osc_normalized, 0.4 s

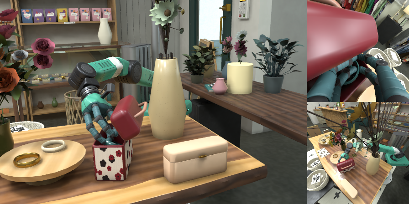R 307 -764 124, 72 -41 -56, -14 -88 46, 0, tips 18 -7 146, 18 6 146, -18 7 146, -18 -11 147. Camera 830 -1392 443, -49 83 -26, 86 50 -3

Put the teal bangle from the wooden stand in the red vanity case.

[0.036, 0.012, -0.075, -0.041, 0.146, 0.041, 0.99, 0.000, -0.022, 0.002, 0.000, 0.020, 0.001, 0.000, 0.014, 0.003, 0.000, -0.016, 0.002]
